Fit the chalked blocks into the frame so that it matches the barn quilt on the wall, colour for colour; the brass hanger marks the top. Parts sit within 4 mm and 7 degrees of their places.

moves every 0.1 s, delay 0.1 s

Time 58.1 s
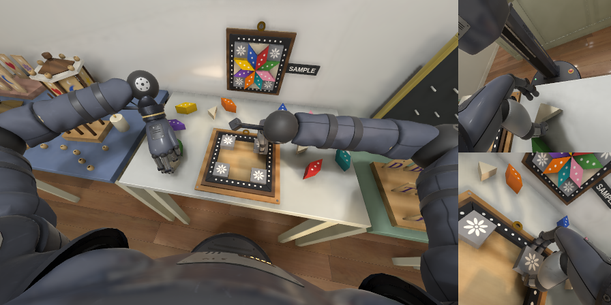C555 R528613339501600499516500599044t515515624i524574625m506574625r489542556l478542551e603562296 L450608318500600500468500595050t515487624i524421626m506421625r490460566l479461560e382561300

Lt500493499i500505499m500504499r500500498l500500498
Lt500498500i500501500m500501500r499500500l501500500
L500500500t500500501i500499500
Lt500502500l500500501
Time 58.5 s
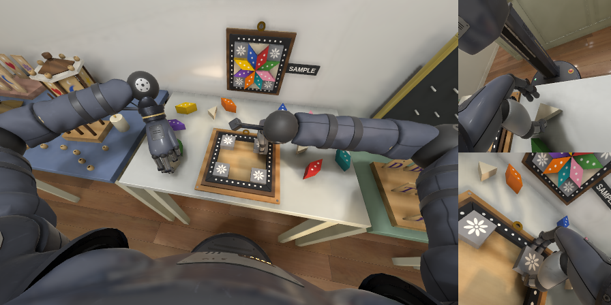C555 R528613339501600500516500599044t515515624i524574625m506574625r489542556l478542551e603562296 L450609318500600500468500595044t515483625i524424625m506424625r490460565l479461559e382561300

L500501500m500499500r500500501
Li500499500
hold
L500501500
L500503500
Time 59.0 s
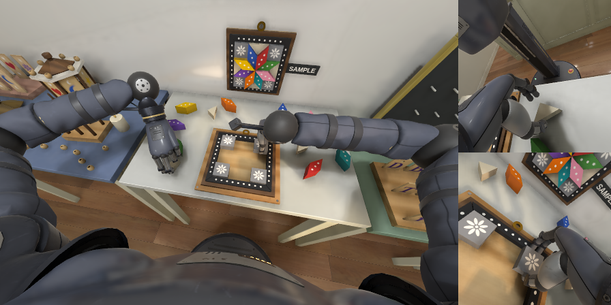C555 R528613339501600500516500599044t515515624i524574625m506574625r489542556l478542551e603562296 L450609318500600500468500595045t515483624i524423625m506423625r490460566l478461560e382562300

L500504500
hold
hold
hold
L500507500t500496500i500505500m500505500
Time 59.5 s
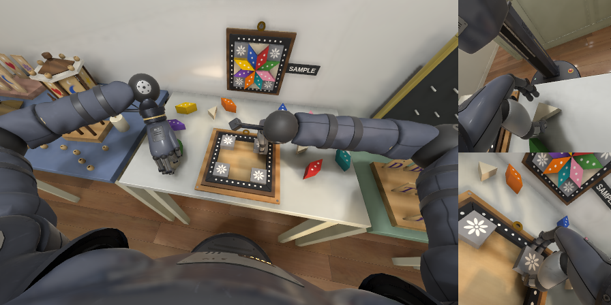C555 R528613339501600500516500599044t515515624i524574625m506574625r489542556l478542551e603562296 L450610318500600500468500595045t515483624i524423625m506423625r490460566l478461560e382562300

Rt500514498m500492498r500501500 L500513500
L500513499t500496500i500505500
L500509499t500497500i500505500m500505500
L500505500t500497500i500505500
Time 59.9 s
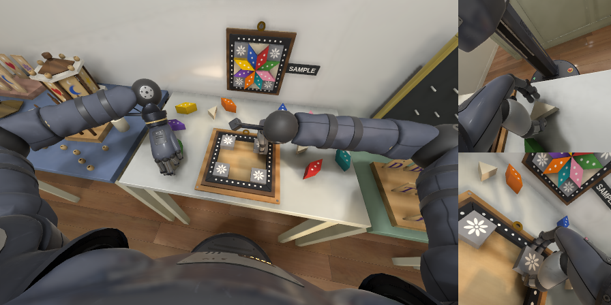C556 R528613339501600499516500599044t515515624i524574625m506574625r490543556l478542551e603562296 L450615318500600500468500595037t515480624i524428625m506428625r490460566l478461560e382564299

Lt500497500i500505500m500505500
Lt500497500i500505500m500505500
Lt500497500i500505500m500505500
Lt500497500i500505500m500505500
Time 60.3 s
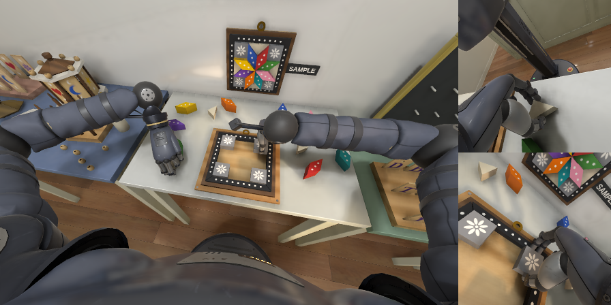C555 R528613339501600500516500599044t515515624i524574625m506574625r490543556l478542551e603562296 L450616318500600500468500595027t515476624i524434626m506434625r490460566l478461560e382564299

Lt500501500i500506500m500505500
Lt500497499i500502499m500501499
Lt501491498i499503498m500502498r500500498l501500498
Lt501484497i499503498m500503498r500500497
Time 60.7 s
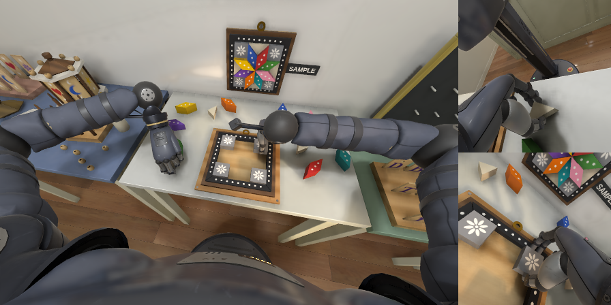C555 R528613339501600500516500599044t515515624i524574625m506574625r490543556l478542551e603562296 L450616318500600500468500595025t515478624i524438626m506437625r490460566l478461560e382564299

Lt501486497l501500497
Li499506499m500505499r500500497
Lt501489498m500506498r500500497l501500497
Rt500511499i499495500m500494499 L500498500i499507498
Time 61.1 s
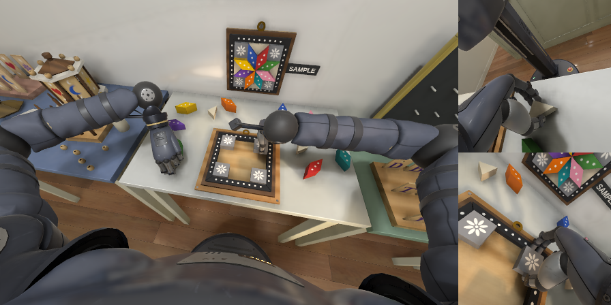C555 R528613339501600500516500599044t515515624i524574625m506574625r490543556l478542551e603562296 L450616318500600500468500595023t515474624i524436625m506435625r490460563l479461557e382564299

Rt500504500i500498500m500498500 L500491500r500500497l500500498
Rt500499500i500501500m500501500 L501482499l500500498
Rt500498500i500502500m500502500 L501471499
Rt500497500i500504500m500503500 L502465500500498501500t501488497r500499497l500499498
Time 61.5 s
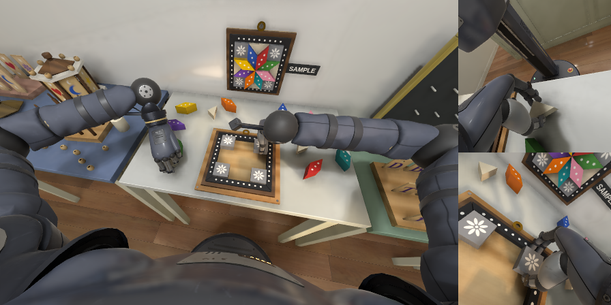C555 R528613339501600499516500599047t515514625i524575626m507575626r490543556l478542551e603562296 L450610318500600500468500595023t515475624i524437625m507436625r490460559l479461554e382562300

Rt500496500i500504500m500504500 L512471503500492501500e504489507
R501499500t500495500i500507500m500507500r500498503l501498502 L522482505500486500500e505491508
R501491500t500498500r500499503l500499503 L526490507500482500500r500499499l500499499e505497507
R501481500r500498506l501498506 L527494507500481500500
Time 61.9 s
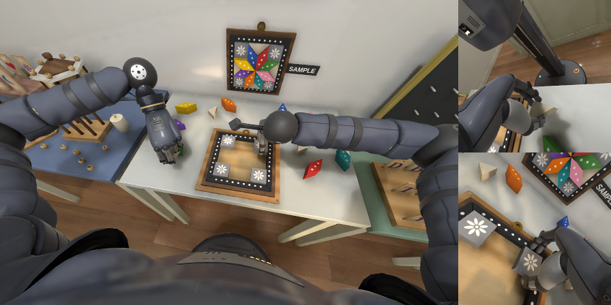C555 R529612339501600499516500599057t515510625i524581626m507581626r490542557l478541552e604561296 L456600320499600500455500589023t515474624i524437625m507436625r490459557l478460552e384558303

R503471500500503500500e501482502 L527497507500481500500
R507468501500506500500l500500503e503481501 L527498506500482499500r499499499l500499499
R515475503500512500500r500500502l500500502e502486500 L527499506501482499500
R522486504500517500500r500500502l500500502e506494497 L527499507501481500500
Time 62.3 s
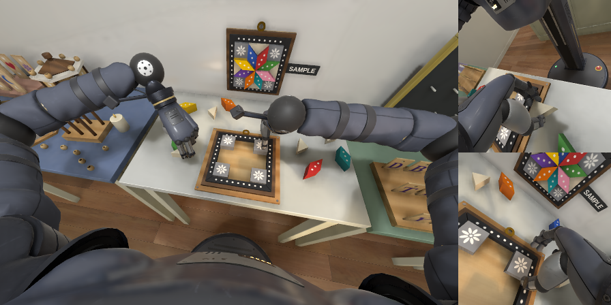C555 R530602339501600500520500598059t515510625i524583626m507583626r490541562l478539557e604556297 L466599322499600500435500576023t515474624i524437625m507436625r490458557l478459551e386559305

R526492505500519500500r500500502e506497496 L527500507500481500500
R526495505500520500500r500500502e504497497 L527500507500482499500
R526496504500520500500e504493497 L526502506500482499500
R525496504500519500500e504486497 L526502507501481500500
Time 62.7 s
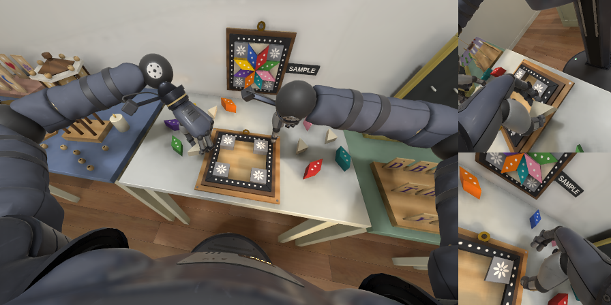C555 R540597341500600500545500589059t515510625i524583626m507583626r490541565l478539559e606554295 L478598325499600500417499555023t515474624i524437625m507436625r490458556l478458551e390559308

R525497504500519500500r500499501 L526503506501481500500
R526498505500520500500 L526504506500482500500
R526499505500520500500e503468497 L523508505500484499500e506502506
R526499505500519499500e502457496 L519511505500487499500
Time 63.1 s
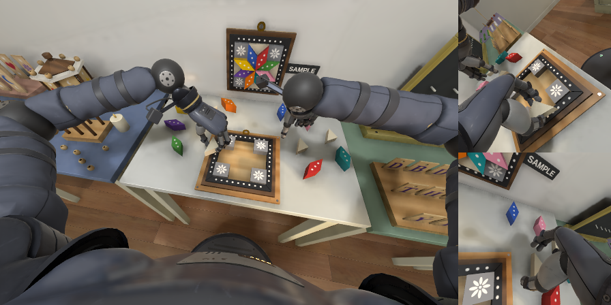C555 R551596343499600500569500572059t515510625i524583626m507583626r490540566l478539559e608551294 L489600328499600500405499531023t515474624i524437625m507436625r489458556l478458551e394560312

R526497504500519499500e500467496 L510514502500493500500
R525500503499519500500e500477496 L504515501
R526500505500520500500e499482497 L501511500501499500500
R525500505500520500500e500486497 L500504500
